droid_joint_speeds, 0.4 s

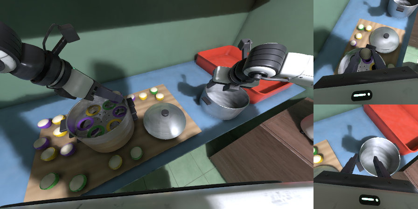R joints 93 66 -89 126 -124 85 -100, 509 -317 163, 58 -20 -79, -33 -95 0, 62. L joints 118 60 -102 132 90 -62 36, 429 132 216, 42 -35 -84, -64 -77 0, 46. Torso joints 385. Base. Head -4 50. Camera 147 -5 489, 64 -5 -77, -7 -100 0

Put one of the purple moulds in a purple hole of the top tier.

[0.00, 0.00, 0.00, 0.00, 0.00, 0.00, 0.00, 0.52, 0.01, 0.07, 0.01, 0.05, 0.01, -0.02, -0.02, 0.68, 0.000, 0.000, 0.000, 0.000, 0.00, 0.00]
